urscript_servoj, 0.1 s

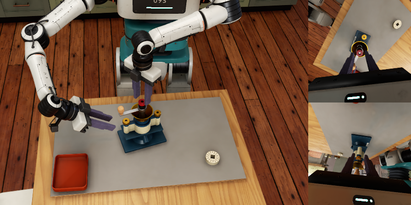R joints 70 49 -81 69 -51 81 -96, 482 -193 159, -23 72 -66, -95 -30 0, 36. L joints 112 -3 -108 76 -64 78 -149, 444 -71 256, 0 0 -100, 66 75 0, 41. Torso joints 387. Base. Camera 1342 -95 1254, -66 5 -75, 4 100 3
servoj([1.2239, 0.8486, -1.4193, 1.2019, -0.8838, 1.4141, -1.6759]) # right
rq_move(183) # right
servoj([1.9517, -0.0546, -1.8904, 1.3269, -1.1128, 1.3577, -2.5982]) # left
rq_move(174) # left
set_torso([0.387])
set_base([0.000, 0.000, 0.0000])

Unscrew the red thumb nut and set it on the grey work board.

servoj([1.1917, 0.8293, -1.4257, 1.2340, -0.8990, 1.3562, -1.6620]) # right
servoj([1.9270, -0.0482, -1.8693, 1.3314, -1.1457, 1.3686, -2.7778]) # left
set_base([0.000, 0.000, 0.0002])
